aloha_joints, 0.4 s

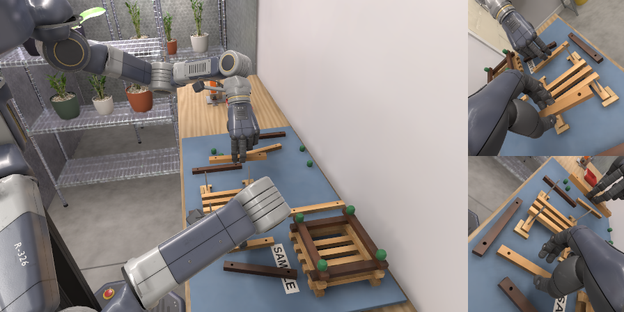R joints 57 55 -79 87 88 -82 -66, 446 -176 61, 0 1 -100, 0 100 1, 28, tips 15 25 124, 24 68 125, 6 68 125, -10 40 66, -22 39 60. L joints 30 61 -67 82 85 -82 -50, 483 41 126, 0 0 -100, 5 100 0, 12, tips 15 -33 124, 24 -59 126, 6 -61 125, -9 -40 59, -21 -40 53. Torso joints 654. Base. Camera 373 -596 586, 13 80 -58, 98 -18 -3
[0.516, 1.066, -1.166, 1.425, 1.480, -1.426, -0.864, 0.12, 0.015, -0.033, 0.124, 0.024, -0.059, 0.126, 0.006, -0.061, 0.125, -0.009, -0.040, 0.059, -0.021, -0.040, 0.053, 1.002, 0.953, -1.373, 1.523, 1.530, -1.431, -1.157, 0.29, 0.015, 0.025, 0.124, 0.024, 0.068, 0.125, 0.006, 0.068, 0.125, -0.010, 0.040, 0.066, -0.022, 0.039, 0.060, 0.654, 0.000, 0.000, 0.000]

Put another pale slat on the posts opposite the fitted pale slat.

[0.550, 1.005, -1.207, 1.564, 1.405, -1.395, -0.730, 0.00, 0.016, -0.045, 0.120, 0.023, -0.053, 0.124, 0.006, -0.056, 0.123, -0.010, -0.041, 0.057, -0.021, -0.041, 0.052, 1.000, 0.953, -1.373, 1.521, 1.530, -1.431, -1.157, 0.29, 0.015, 0.025, 0.124, 0.024, 0.068, 0.125, 0.006, 0.067, 0.125, -0.010, 0.040, 0.066, -0.021, 0.039, 0.060, 0.655, 0.000, 0.000, 0.000]
